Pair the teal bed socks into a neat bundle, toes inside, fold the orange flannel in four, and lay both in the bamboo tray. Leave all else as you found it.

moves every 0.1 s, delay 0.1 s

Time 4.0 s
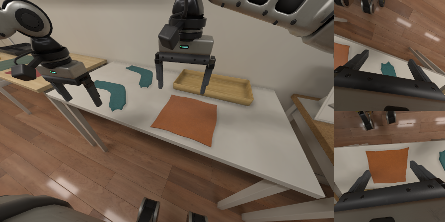C544 R513543322500600500403500524110e575506290 L432559326500600500403500524110e384503273

hold
R500497500 L500497500
R500490500e500491500 L500490500e500491500
R500482500e500482500 L500482500e500482500
R500477500e500477500 L500477500e500477500
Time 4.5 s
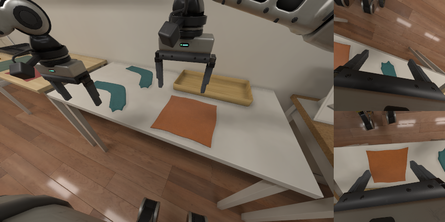C544 R513543322500600500403500524110e575507290 L432558326500600500403500524110e384504272

R500477500e500477500 L500477500e500477500
R500478500e500478500 L500479500e500478500
R500485500e501482500 L500485500e500482500
R500494500e501491500 L500493500
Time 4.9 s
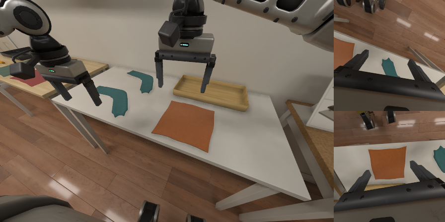C544 R513542322500600500403500524110e575507290 L432558326500600500403500524110e384504272

R500499500e500500501
Re500501500
hold
hold
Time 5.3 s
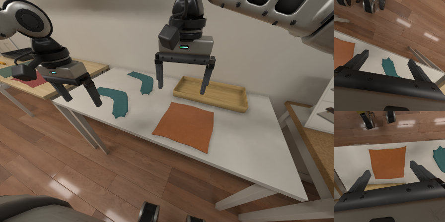C544 R513543322500600500403500524110e575506290 L432559326500600500403500524110e384503272

hold
B500500505
B500500512
B500500521
B500500530
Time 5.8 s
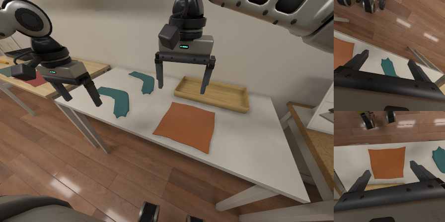C544 R513543322500600500403500524110e575506290 L432558326500600500403500524110e384503272

R499500500 L499500499 B500500539
B500500547
B500500554
B500500560
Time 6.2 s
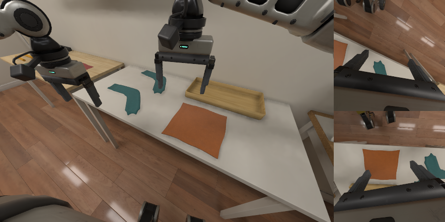C544 R513543322500600500403500524110e575506290 L432558326500600500403500524110e384503272

B500500566
R499500500 B500500571
L499500500 B500500575
B500500577
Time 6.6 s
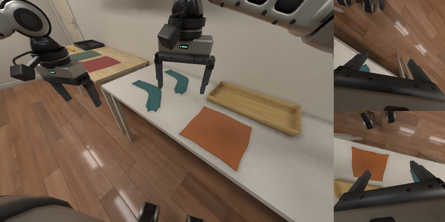C544 R513543322500600500403500524110e575506290 L432558326500600500403500524110e384503272

B500500580
B500500581
B500500581
B500500580
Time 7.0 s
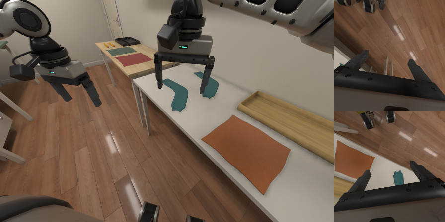C544 R513543322500600500403500524110e573506292 L432558326500600500403500524110e382504268

B500500578
B500500575
B500500572
B500500567
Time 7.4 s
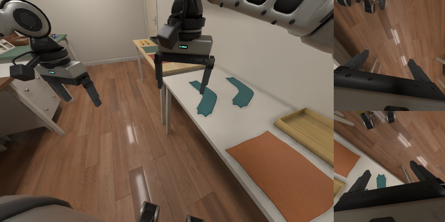C544 R513543322500600500403500524110e575506290 L432558326500600500403500524110e384504272

B500500561
B500500555
L501500500 B500500548
R501500500 B500500540
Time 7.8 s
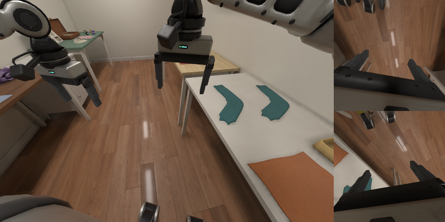C544 R513543322500600500403500524110e575506290 L432558326500600500403500524110e384504272

B500500531
B500500523
B500500515
R501500500 L501500501
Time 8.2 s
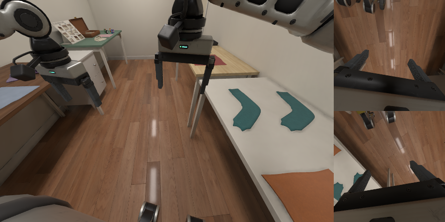C544 R513543322500600500403500524110e575506290 L432559326500600500403500524110e384503272

B507500501
B519500499
B532500500
B543500500
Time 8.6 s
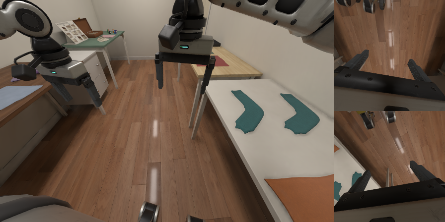C543 R513543322500600500403500524110e575506290 L433558326500600500403500524110e384503273

B552500500
B559500500
B562500500
B562500500
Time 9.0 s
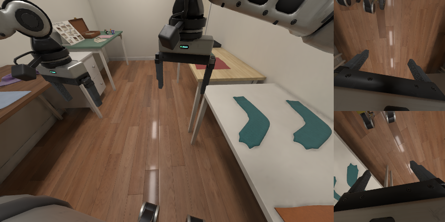C544 R513543322500600500403500524110e575506290 L432558326500600500403500524110e384503273

B559500500
B553500500
B545500500
B534500500
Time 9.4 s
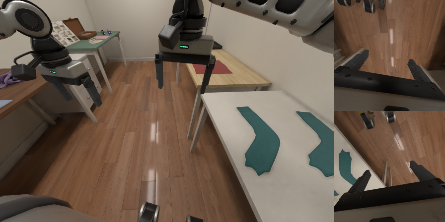C544 R513543322500600500403500524110e575506289 L432559326500600500403500524110e384503272

B522500501
B509500500
B502500496
B501500490
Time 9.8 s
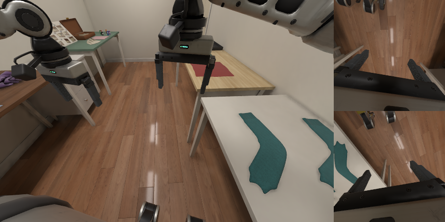C544 R513543322500600500403500524110e575506289 L432559326500600500403500524110e384503272

B504500482
B507500474
R501500500 L501500501 B510500466
B511500459
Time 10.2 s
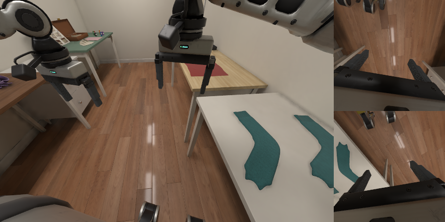C544 R513543322500600500403500524110e575506290 L432559326500600500403500524110e384503272

B512499452
B514499445
R501500500 L501500500 B515499440
B516499435
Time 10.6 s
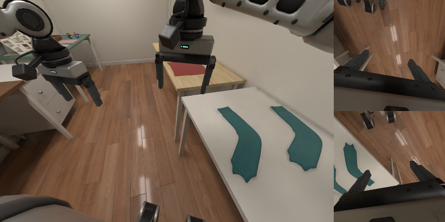C544 R513543322500600500403500524110e577506289 L433558326500600500403500524110e386503276

B517499430
B518499426
B519499423
B520499420
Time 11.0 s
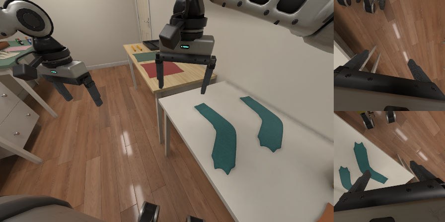C544 R514543322500600500403500524110e576506290 L433559326500600500403500524110e385502273

B520498418
B520498418
L501499500 B520498418
B520499418
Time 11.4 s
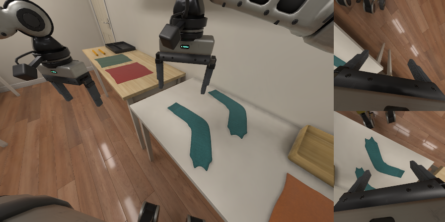C544 R514543322500600500403500524110e576506289 L433559326500600500403500524110e385502273

B520499420
B519499422
B518499425
B518499428
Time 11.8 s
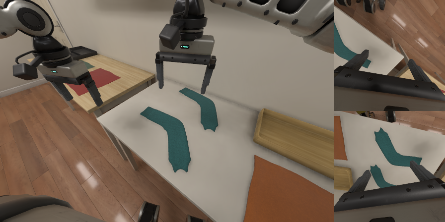C544 R514543322500600500403500524110e576506289 L433558326500600500403500524110e385502273

B517499433
B515499438
B514499443
L499500499 B513499449
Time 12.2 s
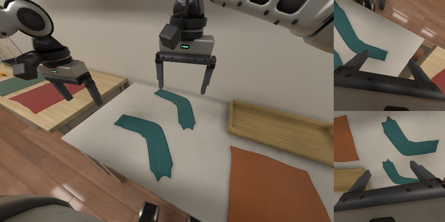C544 R514543322500600500403500524110e576506289 L433558326500600500403500524110e385502273

B511499456
B509500464
B507500471
R499500500 L499500499 B505500479
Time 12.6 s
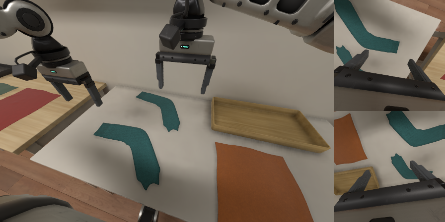C544 R514543322500600500403500524110e575506290 L433558326500600500403500524110e384502273

B503500486
R499500500
hold
hold
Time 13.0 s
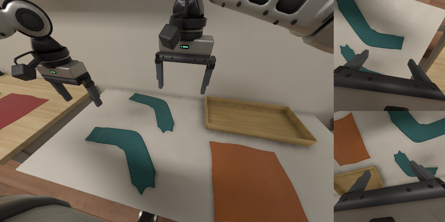C544 R513543322500600500403500524110e575506290 L432558326500600500403500524110e384503272

hold
hold
R498509503500506500460 L489506499500501500460
R496519507500512500460 L479512498500501500460
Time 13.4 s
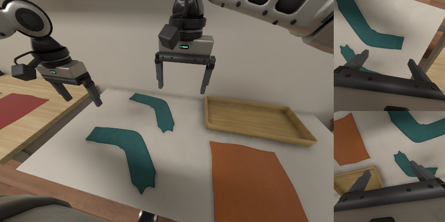C544 R513544322500600500403500525110e575506290 L432559326500600500403500524110e384503273

R494523508500515500460 L474516498500501500460
R494522508500515500460 L475515497500502500460
R495523508500516500500 L475516498500503501468e494580501
R494526510500517500500 L473518499500503501500e502578501
